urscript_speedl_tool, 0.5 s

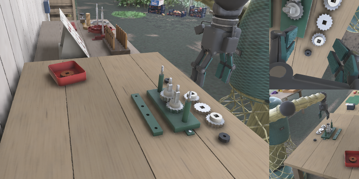R 235 267 547, -1 100 0, 95 0 31, 76. Base. Camera 418, 2 50 86, 100 -4 0

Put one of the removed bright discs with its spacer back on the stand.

speedl(in_tool([-0.061, 0.050, 0.151, 0.00, 0.00, 0.00]), a=5)
rq_move(82)
set_base([0.000, 0.000, 0.000])
